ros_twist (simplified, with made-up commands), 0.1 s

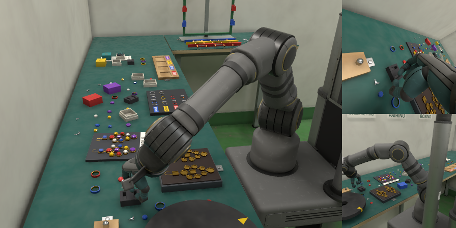R 471 199 48, -1 -1 -100, 46 -89 0, 6, tips 15 26 91, 15 53 92, 5 36 62. Base. Camera 471 728 504, -13 -89 -45, -99 14 0

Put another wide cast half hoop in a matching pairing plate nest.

twist: {linear: {x: 0.005, y: 0.010, z: -0.046}, angular: {x: 0.01, y: 0.01, z: 0.07}}
gripper: {position: 0.006}
thumb: {thumb_x: 0.000, thumb_y: 0.000, thumb_z: 0.000}
index: {index_x: 0.000, index_y: 0.000, index_z: 0.000}
middle: {middle_x: 0.000, middle_y: 0.000, middle_z: 0.000}
cmd_vel: {linear: {x: 0.000, y: 0.000}, angular: {z: 0.00}}
